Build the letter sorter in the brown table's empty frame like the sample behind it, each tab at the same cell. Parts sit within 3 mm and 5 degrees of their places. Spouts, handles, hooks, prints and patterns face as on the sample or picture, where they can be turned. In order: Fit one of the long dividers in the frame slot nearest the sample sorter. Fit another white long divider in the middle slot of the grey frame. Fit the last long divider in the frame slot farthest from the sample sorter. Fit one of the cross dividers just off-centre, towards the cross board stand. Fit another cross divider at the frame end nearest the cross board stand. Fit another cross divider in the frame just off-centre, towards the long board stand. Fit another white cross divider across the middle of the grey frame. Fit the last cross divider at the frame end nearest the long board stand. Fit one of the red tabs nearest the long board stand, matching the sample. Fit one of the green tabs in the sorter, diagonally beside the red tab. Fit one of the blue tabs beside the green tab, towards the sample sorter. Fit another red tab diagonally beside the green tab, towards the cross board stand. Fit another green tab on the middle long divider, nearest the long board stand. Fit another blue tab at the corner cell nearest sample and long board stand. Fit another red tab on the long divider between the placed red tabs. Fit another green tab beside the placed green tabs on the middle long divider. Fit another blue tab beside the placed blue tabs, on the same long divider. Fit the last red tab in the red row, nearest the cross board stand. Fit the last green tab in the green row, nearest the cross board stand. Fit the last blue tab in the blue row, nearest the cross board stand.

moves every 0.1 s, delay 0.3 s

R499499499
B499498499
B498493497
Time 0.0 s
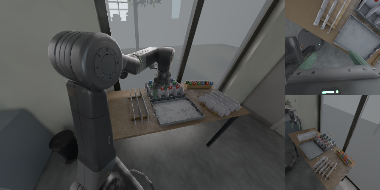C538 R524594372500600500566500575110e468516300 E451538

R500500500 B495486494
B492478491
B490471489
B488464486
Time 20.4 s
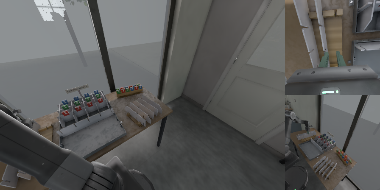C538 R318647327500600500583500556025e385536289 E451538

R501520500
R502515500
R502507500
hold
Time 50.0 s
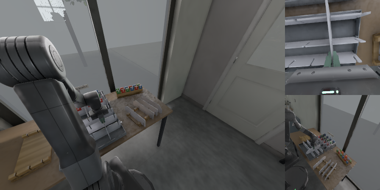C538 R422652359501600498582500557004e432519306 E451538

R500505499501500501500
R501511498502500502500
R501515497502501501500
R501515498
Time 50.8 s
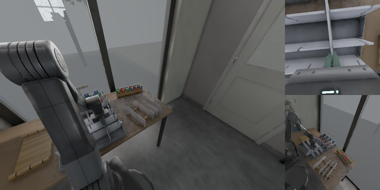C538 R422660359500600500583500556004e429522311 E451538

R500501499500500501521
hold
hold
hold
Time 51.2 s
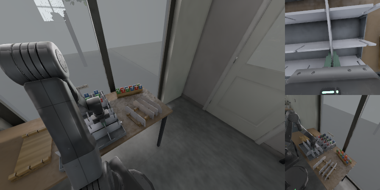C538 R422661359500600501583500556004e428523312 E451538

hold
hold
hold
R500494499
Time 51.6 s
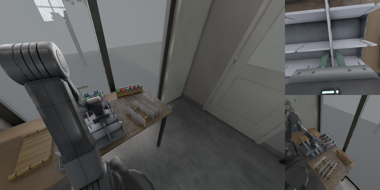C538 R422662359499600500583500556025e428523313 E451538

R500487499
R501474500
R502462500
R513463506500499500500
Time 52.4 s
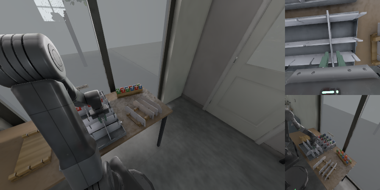C538 R424647361499600501582500557025e435517303 E451538

R545500525500497499500
R545500524500497499500
R545501524501497500500
R545500525501496500500
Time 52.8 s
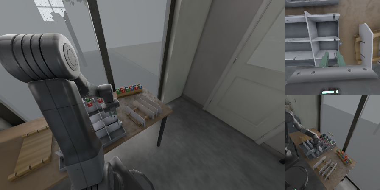C538 R442644371499600500580501560025e442518307 E451538

R545500524500496499500
R544500524500497499500
R544500524500497499500
R545499524501497499500
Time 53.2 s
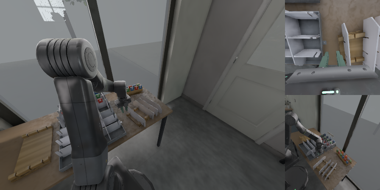C538 R462644382499600501576501565025e450522316 E451538

R545500524501497499500
R541500522500497500500
R536500520500497500500
R526499515
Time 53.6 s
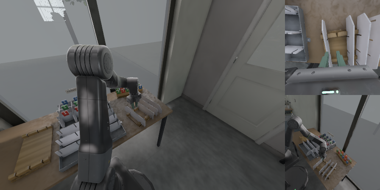C538 R482645393499600500573500568025e458527325 E451538

R516499508501499499500
R508499503
hold
hold
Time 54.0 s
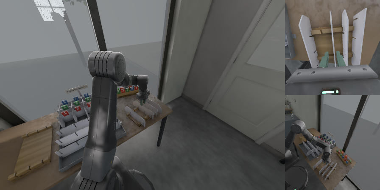C538 R497645401499600500570501571025e466533332 E451538

hold
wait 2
R499499500
hold
hold
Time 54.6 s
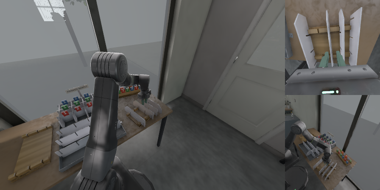C538 R499645403500600501570500571025e467533333 E451538

R503500506
R507502514
R510508521
R511514523
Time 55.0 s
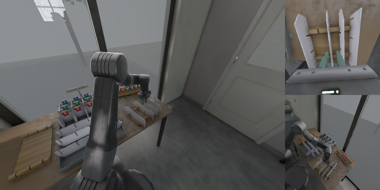C538 R499645403500600501570499571025e467534333 E451538

R508521516
R504525507
R501523501
R500518500
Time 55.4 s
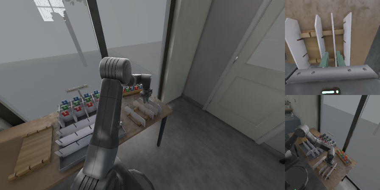C538 R504649412500600501570500571025e469540340 E451538

R500510499
hold
hold
R500499499500500500475
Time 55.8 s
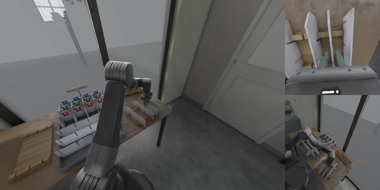C538 R504659413500600501570500571025e471546345 E451538

hold
hold
hold
R499499499
hold
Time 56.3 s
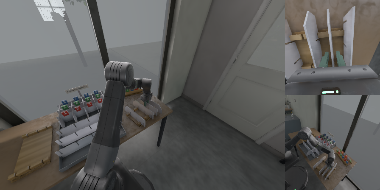C538 R504659413500600501570500571016e471546345 E451538

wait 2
R500491499
R500482499
R500472499
R500464498
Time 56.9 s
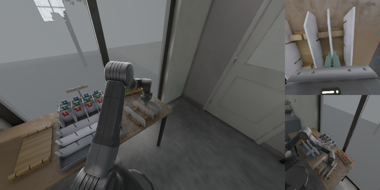C538 R504659413500600501570500571004e471546345 E451538

R499455498500501500500
R496450497500505500500
R488463492500517500500
R481480487500528501500
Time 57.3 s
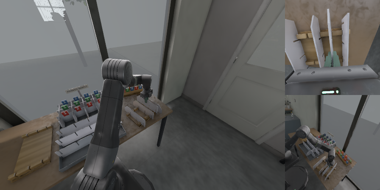C538 R504648413500600501570500571004e470541341 E451538

R477492485500533501500
R477497485500534500500
R477499485500534500500
R477499485500534501500
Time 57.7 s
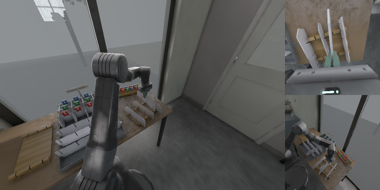C538 R500633410500600501585500553004e466534333 E451538

R477498484501534501500
R477498484501534500500
R477498484500535500500
R477498485500535501500
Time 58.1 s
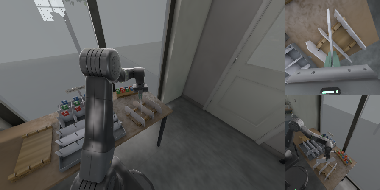C538 R490632404500600501600500504004e461529327 E451538

R478498485500534500500
R478499484500534500500
R477498485500534500500
R477498485500534500500
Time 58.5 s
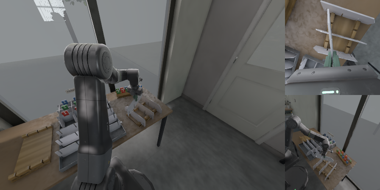C538 R480632398500600502589500454004e457524321 E451538

R477498484500534500500
R478499484500534500500
R478498485501535500500
R477498485501535500500
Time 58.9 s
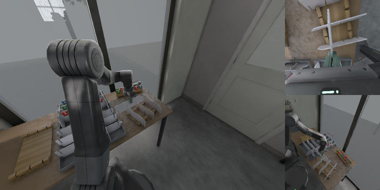C538 R470631392502600501554500416004e452521315 E451538

R477498484500534501500
R477499484500534501500
R477499484500534500500
R477498484499534500500
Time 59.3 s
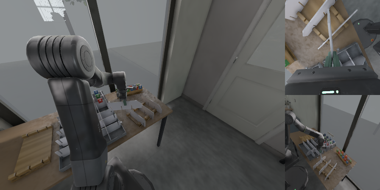C538 R460631385503600501505501400004e449519310 E451538

R477498484499535500500
R478500484500534500500
R479504486500531500500
R482510488500526500500
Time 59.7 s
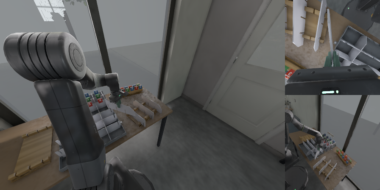C538 R450631379502600499456500410004e446517305 E451538

R490514493500516500500
R497512497
R500507499
hold
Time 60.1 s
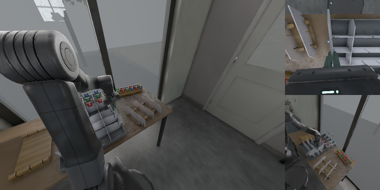C538 R442633373502600498420500440004e443516302 E451538

hold
hold
hold
R500505499
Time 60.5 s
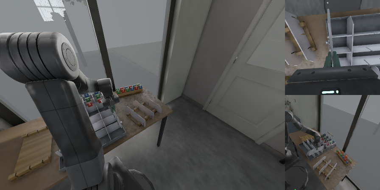C538 R441637372502600498417500444004e442517304 E451538

R500512498
R500517499499500500500
R500518499
R500519499
R500519499
R500516499
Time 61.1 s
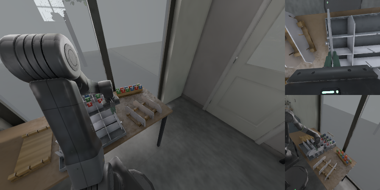C538 R441641372502600497417500444004e441518308 E451538

R500512499
R500509499
R500508499
R499506500
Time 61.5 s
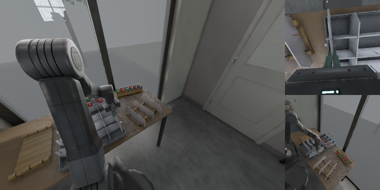C538 R441650372502600497417500444004e440521313 E451538

R499503501501500500500
R499503500
R500505499502500501500
R500511498502500502500
